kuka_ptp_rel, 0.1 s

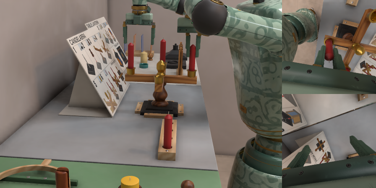R joints 129 62 -96 102 -121 125 -73, 517 -340 202, 0 0 -100, -94 34 0, 110. L joints 119 16 -75 117 -115 126 136, 380 23 213, -1 0 -100, 97 -25 -1, 20. Torso joints 171. Base. Camera 732 1191 432, -14 -95 -29, -99 14 1

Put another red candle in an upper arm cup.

L: GRIP(43.8)
